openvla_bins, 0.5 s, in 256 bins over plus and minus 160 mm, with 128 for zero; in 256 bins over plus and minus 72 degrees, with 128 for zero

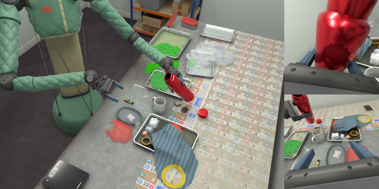R -145 -4 1604, 84 50 22, -23 68 -69, 110. L 232 -46 1632, 29 80 -52, -78 51 36, 81. Camera 1376, 1 -69 -72

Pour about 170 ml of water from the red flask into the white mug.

55 174 91 122 146 121 255 62 132 72 125 116 160 164
